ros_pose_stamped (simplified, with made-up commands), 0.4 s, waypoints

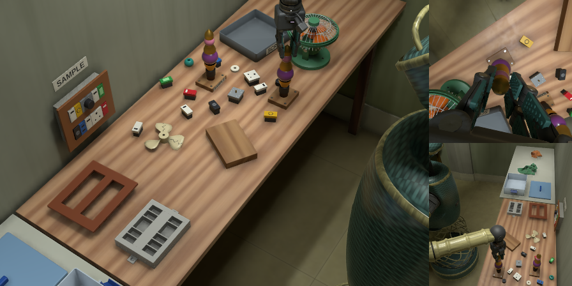R 651 -399 212, 0 0 -100, 71 70 0, 26. Camera -86 901 1396, 42 -53 -73, -80 -60 -3
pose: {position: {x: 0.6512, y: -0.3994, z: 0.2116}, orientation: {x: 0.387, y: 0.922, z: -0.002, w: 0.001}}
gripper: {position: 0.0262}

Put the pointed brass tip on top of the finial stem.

pose: {position: {x: 0.6517, y: -0.3998, z: 0.2111}, orientation: {x: 0.730, y: 0.683, z: -0.001, w: 0.001}}
gripper: {position: 0.0172}
